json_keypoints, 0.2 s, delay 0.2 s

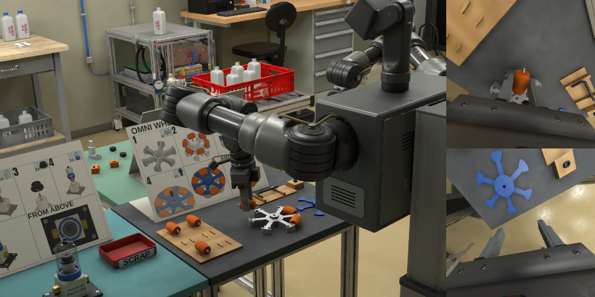R 410 -244 952, 0 0 -100, 94 -34 0, 70. L 485 80 899, -6 -5 -100, 56 -83 1, 29. Base. Camera -805 1187 1697, 73 -58 -34, -64 -77 -5
{"right": {"points": [409.5, -243.7, 1072.3, 367.2, -228.4, 952.3, 451.9, -258.9, 952.3]}, "left": {"points": [491.7, 85.6, 1019.0, 498.4, 59.4, 899.5, 471.1, 99.7, 899.1]}, "base": [0.0, 0.0, 0.000]}

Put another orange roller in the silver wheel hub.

{"right": {"points": [409.4, -243.5, 1072.4, 367.0, -228.2, 952.4, 451.7, -258.7, 952.4]}, "left": {"points": [487.5, 26.9, 1017.4, 495.5, 3.2, 898.3, 463.6, 28.4, 898.1]}}
